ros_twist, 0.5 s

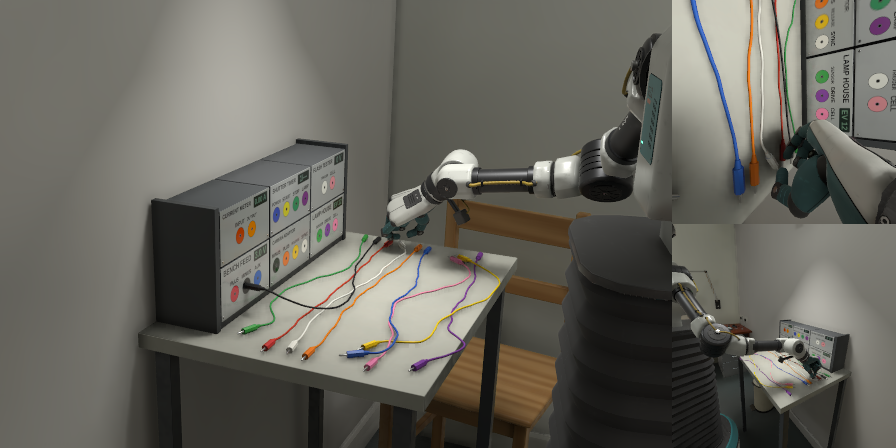R 438 -652 23, 11 -59 -80, 93 34 -12, 5, tips 18 33 106, 18 62 108, 6 43 74, -10 40 66, -21 39 59. Base. Camera 296 1158 621, 15 -94 -30, -99 -17 2

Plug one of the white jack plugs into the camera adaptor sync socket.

twist: {linear: {x: 0.002, y: 0.000, z: -0.039}, angular: {x: 0.00, y: 0.00, z: 0.00}}
gripper: {position: 0.005}
thumb: {thumb_x: 0.000, thumb_y: 0.000, thumb_z: 0.000}
index: {index_x: 0.000, index_y: 0.000, index_z: 0.000}
middle: {middle_x: 0.000, middle_y: 0.000, middle_z: 0.000}
ring: {ring_x: 0.000, ring_y: 0.000, ring_z: 0.000}
little: {little_x: 0.000, little_y: 0.000, little_z: 0.000}
cmd_vel: {linear: {x: 0.000, y: 0.000}, angular: {z: 0.000}}
